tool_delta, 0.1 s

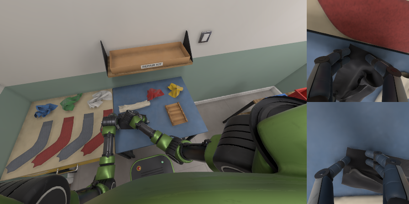R -90 872 310, -1 100 0, -94 -1 -35, 36, tips 0 -27 145, 12 26 147, -12 26 147. L -294 872 316, 0 100 -1, -36 2 93, 36, tips 0 27 145, 12 -26 147, -12 -26 146. Base. Camera 1669, 0 85 53, 100 0 0

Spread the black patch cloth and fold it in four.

R501500501500500500499t500502500i500498500m500498500 L500499501501500500499t500498500i500502500m500501500 B500500500
